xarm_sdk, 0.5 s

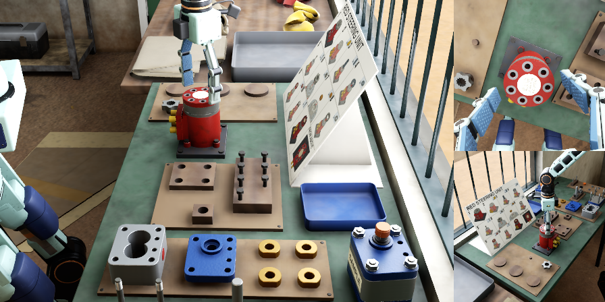R 485 50 965, 0 0 -100, 37 -93 0, 100. Base. Camera 314 -1095 1527, 16 83 -53, 98 -21 -2
arm.set_servo_cartesian([485.2, 50.4, 964.6, -179.9, 0.2, 21.9])
arm.set_gripper_position(619)
base.move(0.0, 0.0, 0.0)

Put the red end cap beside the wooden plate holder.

arm.set_servo_cartesian([484.3, 49.9, 956.6, -179.9, 0.1, 21.9])
arm.set_gripper_position(434)
base.move(-0.1, 0.1, 0.0)
